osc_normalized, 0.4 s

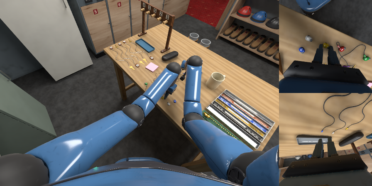R 730 -336 63, 59 -16 -79, 36 93 8, 17. L 532 -164 18, -7 7 -100, 65 76 0, 20. Camera 102 -1 686, 56 -1 -83, -1 -100 0

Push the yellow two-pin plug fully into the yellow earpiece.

[0.151, 0.000, -0.002, -0.005, -0.007, -0.574, 0.63, 0.032, 0.228, 0.211, -0.265, -0.261, -0.040, 1.00]
